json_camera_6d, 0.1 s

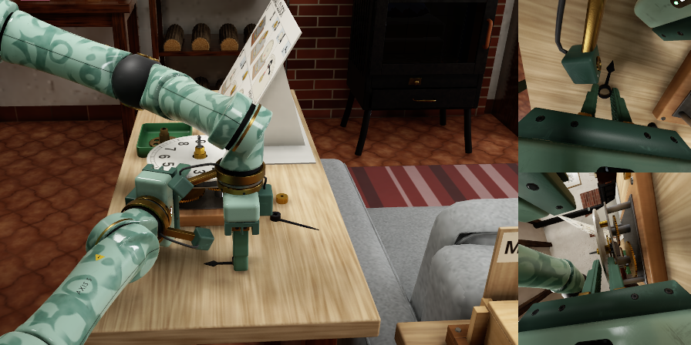R -122 6 949, 26 -44 86, -2 89 46, 14. L -28 124 879, -1 89 46, -7 -46 88, 23. Base. Camera 1304, 1 -89 -46
{"right": {"position": [-0.122, 0.006, 0.949], "rotation": [0.964, 0.141, -0.225, -0.021, 0.886, 0.464], "gripper": 0.014}, "left": {"position": [-0.028, 0.124, 0.879], "rotation": [-0.997, 0.021, -0.068, -0.070, -0.462, 0.884], "gripper": 0.023}, "base": [0.000, 0.000, 0.000]}

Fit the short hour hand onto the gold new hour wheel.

{"right": {"position": [-0.124, 0.010, 0.943], "rotation": [0.964, 0.141, -0.225, -0.022, 0.885, 0.464], "gripper": 0.014}, "left": {"position": [-0.028, 0.124, 0.879], "rotation": [-0.997, 0.022, -0.068, -0.071, -0.462, 0.884], "gripper": 0.000}, "base": [0.000, 0.000, 0.000]}
